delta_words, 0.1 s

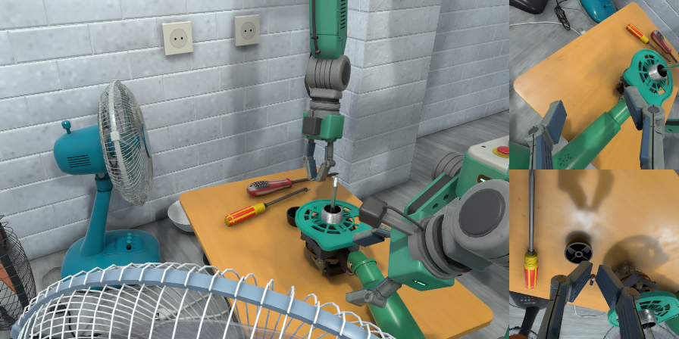R 131 441 811, -9 95 -29, 70 -15 -70, 8. L 140 387 452, -44 70 56, 22 -52 82, 70. Base. Camera 788, 0 46 89, 100 0 0

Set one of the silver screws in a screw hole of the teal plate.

R right 8 up 12 near 11 tipnear 6 cw 8 tipright 1 close 8 L right 0 tipaway 0 B500500500
